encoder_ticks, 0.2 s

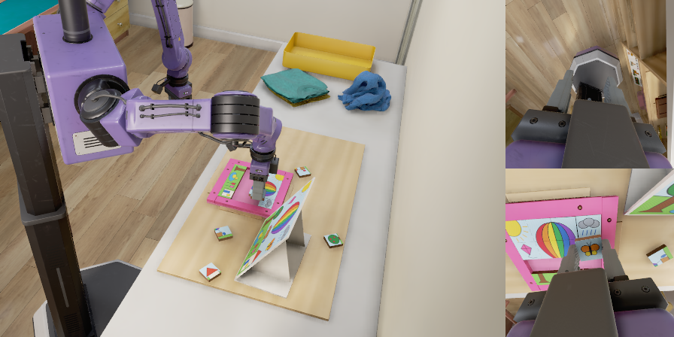R joints 117 44 37 112 -66 -62 106, 454 -228 864, 0 -1 -100, -55 -84 0, 38. L joints 141 7 8 133 -47 -16 71, 353 216 867, 0 0 -100, 26 -97 0, 51. Torso joints 776. Base. Camera -46 -1173 1781, 35 70 -62, 91 -40 7
3379,2547,2472,3318,1301,1340,3258,38,3651,2131,2139,3559,1510,1868,2855,51,776,0,0,2048

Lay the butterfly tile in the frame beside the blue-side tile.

3367,2525,2458,3332,1278,1379,3358,27,3650,2130,2139,3558,1510,1869,2855,51,776,0,0,2048
